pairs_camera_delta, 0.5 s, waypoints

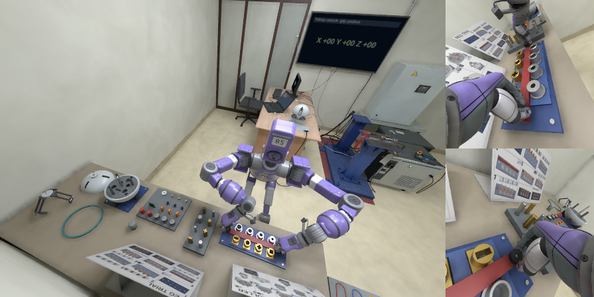R 29 466 941, -6 77 63, -97 11 -23, 13, tips 6 33 122, 23 64 125, 6 59 123, -10 43 56. L 321 542 871, -6 77 63, 99 -3 13, 11, tips 26 -35 123, 23 -58 124, 6 -63 125, -10 -43 55. Base. Camera 1000, 6 -77 -63

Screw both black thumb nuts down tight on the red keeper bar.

R: position x=+3 y=+2 z=-6 rotation rx=-0.1 ry=+0.3 rz=-0.4 grip=+3 thumb thumb_x=+0 thumb_y=-2 thumb_z=+0 index index_x=+0 index_y=+2 index_z=+0 middle middle_x=+0 middle_y=+2 middle_z=+0 ring ring_x=+0 ring_y=-2 ring_z=+2 | L: position x=+2 y=+2 z=-3 rotation rx=-0.1 ry=+0.9 rz=-0.2 grip=+23 thumb thumb_x=-9 thumb_y=+14 thumb_z=+1 index index_x=+1 index_y=-16 index_z=+1 middle middle_x=+0 middle_y=-10 middle_z=+0 ring ring_x=+0 ring_y=+3 ring_z=+8 | base forward=+0 left=+0 turn_left=+0.0
